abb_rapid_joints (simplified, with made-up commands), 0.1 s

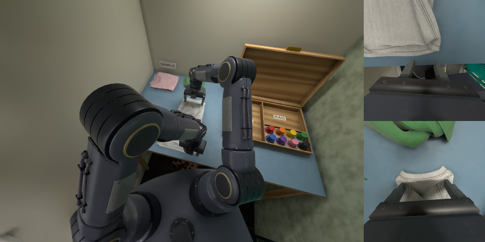R joints 3 57 -4 69 -20 54 37, 596 -249 17, 0 0 -100, -51 -86 0, 103. L joints -67 53 -11 108 -1 36 23, 258 -127 56, -1 -1 -100, -60 -80 1, 51. Torso joints 465. Base. Head -15 57. Camera 40 -19 705, 52 -14 -84, -26 -97 0
T_ROB_R: MoveAbsJ [3.1,57.1,-4.1,68.5,-20.3,54.3,37.2], v10, fine, tool0;
T_ROB_R: g_MoveTo 103.1;
T_ROB_L: MoveAbsJ [-66.6,53.4,-11.3,108.1,-0.8,36.0,22.8], v10, fine, tool0;
T_ROB_L: g_MoveTo 51.0;
Set_torso [465.0];
Set_base [0.0,0.0,0.0];
Set_head [-15.0,57.0];

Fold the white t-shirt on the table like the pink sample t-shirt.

T_ROB_R: MoveAbsJ [3.2,57.1,-4.1,68.6,-20.3,54.1,37.1], v10, fine, tool0;
T_ROB_L: MoveAbsJ [-66.6,55.6,-11.3,103.5,0.9,37.7,25.2], v200, fine, tool0;
T_ROB_L: g_MoveTo 46.0;
Set_head [-14.8,57.0];
